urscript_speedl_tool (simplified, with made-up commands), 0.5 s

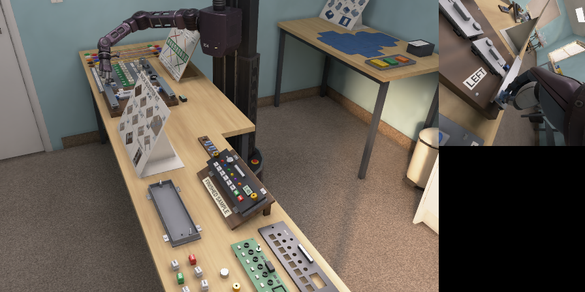R -599 858 1916, -18 97 -17, 40 -9 -91, 3, tips 13 33 104, 20 49 106, 4 48 105, -8 34 48, -17 32 45. Base. Camera 1707, 0 55 83, 100 0 0

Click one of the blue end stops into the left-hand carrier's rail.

speedl(in_tool([0.000, 0.000, -0.007, 0.00, 0.00, 0.00]), a=5)
rq_move(255)
set_thumb([0.000, 0.000, 0.000])
set_index([0.000, 0.000, 0.000])
set_middle([0.000, 0.000, 0.000])
set_ring([0.000, 0.000, 0.000])
set_little([0.000, 0.000, 0.000])
set_base([0.000, 0.000, 0.000])
